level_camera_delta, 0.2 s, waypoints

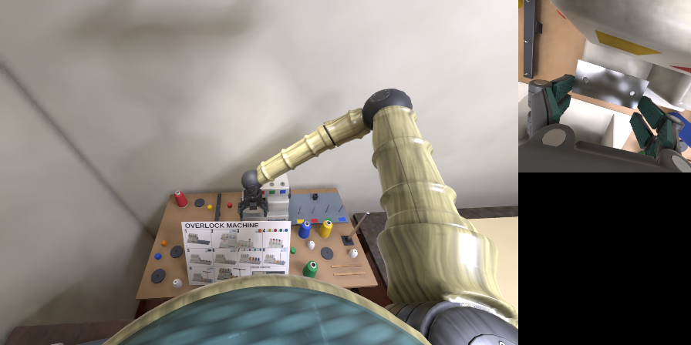R -28 795 504, 0 100 0, 100 0 5, 99. Base. Head -13 46. Camera 925, 0 72 70, 100 0 0

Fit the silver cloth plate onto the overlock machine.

R502515505500500500487
